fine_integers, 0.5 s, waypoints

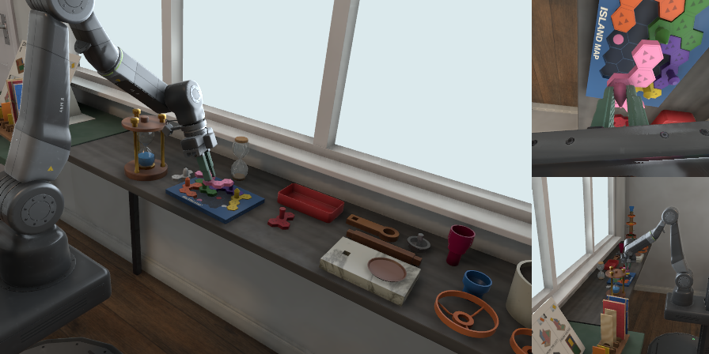R 484 -151 97, 11 -33 -94, 95 31 0, 14. Base. Camera -320 -842 604, 77 48 -43, 57 -82 9
48378,-15075,9743,16735,22980,-2974,1429,0,0,0

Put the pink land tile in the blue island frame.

47556,-12245,8606,18951,21437,-3323,1,1,-3,1
